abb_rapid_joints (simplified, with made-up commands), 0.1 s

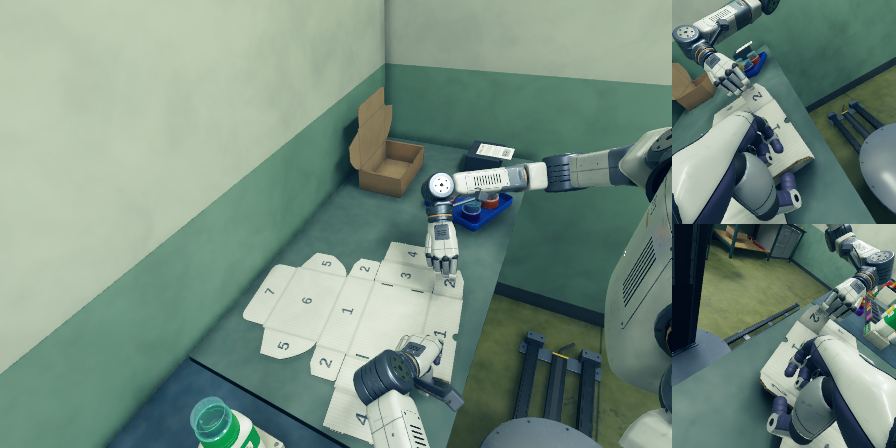R joints 34 45 -47 96 101 -86 -70, 405 -164 828, -21 10 -97, -30 94 16, 14, tips 17 26 107, 18 67 107, 6 43 75, -10 40 66, -21 39 60. L joints 32 52 -56 113 94 -59 -47, 363 105 828, -17 -17 -97, -2 98 -17, 15, tips 17 -26 107, 17 -67 108, 6 -44 74, -10 -40 66, -21 -39 59. Torso joints 701. Base. Camera 283 508 1564, 43 -64 -64, -87 -49 -9
T_ROB_R: MoveAbsJ [34.4,44.5,-46.6,96.2,100.9,-85.6,-70.4], v10, fine, tool0;
T_ROB_R: g_MoveTo 14.4;
T_ROB_R: Set_thumb [17.0,25.8,106.6];
T_ROB_R: Set_index [17.6,67.2,107.3];
T_ROB_R: Set_middle [5.8,43.1,74.6];
T_ROB_R: Set_ring [-9.8,40.1,66.5];
T_ROB_R: Set_little [-21.5,39.1,60.0];
T_ROB_L: MoveAbsJ [31.7,51.6,-55.8,113.3,94.3,-59.4,-47.1], v10, fine, tool0;
T_ROB_L: g_MoveTo 14.8;
T_ROB_L: Set_thumb [17.2,-25.8,106.7];
T_ROB_L: Set_index [17.4,-67.4,107.7];
T_ROB_L: Set_middle [5.8,-43.8,74.0];
T_ROB_L: Set_ring [-9.7,-40.4,66.1];
T_ROB_L: Set_little [-21.4,-39.5,59.5];
Set_torso [700.7];
Set_base [0.0,0.0,0.0];

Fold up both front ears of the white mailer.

T_ROB_R: MoveAbsJ [35.8,42.5,-47.2,95.3,102.1,-87.2,-66.7], v100, fine, tool0;
T_ROB_R: g_MoveTo 13.9;
T_ROB_R: Set_thumb [16.9,26.1,106.6];
T_ROB_R: Set_index [17.4,67.4,107.8];
T_ROB_R: Set_middle [5.8,43.1,74.8];
T_ROB_R: Set_ring [-9.9,40.2,66.6];
T_ROB_R: Set_little [-21.1,39.4,59.6];
T_ROB_L: MoveAbsJ [32.6,48.8,-55.4,109.8,98.5,-61.5,-47.4], v150, fine, tool0;
T_ROB_L: g_MoveTo 14.2;
T_ROB_L: Set_thumb [16.8,-26.1,107.4];
T_ROB_L: Set_index [17.3,-67.5,107.7];
T_ROB_L: Set_middle [5.8,-43.9,74.0];
T_ROB_L: Set_ring [-9.8,-40.6,66.1];
T_ROB_L: Set_little [-20.9,-39.2,60.1];
Set_base [0.0,-0.1,0.0];
